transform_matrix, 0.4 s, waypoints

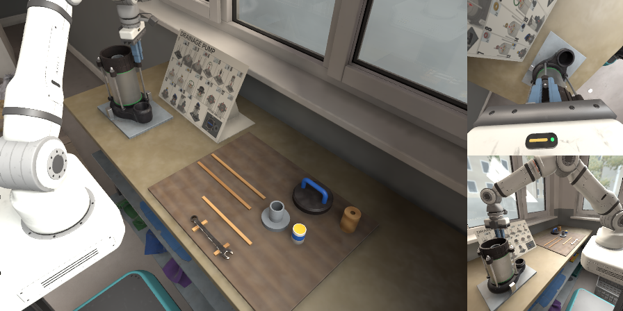R 544 436 241, 0 1 -100, -79 -61 -1, 12. Base. Camera 45 -650 809, 49 55 -68, 74 -67 -1
matrix: 0.610 -0.792 0.001 0.544 -0.792 -0.610 0.007 0.436 -0.005 -0.005 -1.000 0.241; gripper: 0.012
base: 0.000 0.000 0.000

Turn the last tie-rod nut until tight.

matrix: 0.535 -0.845 0.001 0.544 -0.845 -0.535 0.007 0.436 -0.005 -0.004 -1.000 0.240; gripper: 0.027
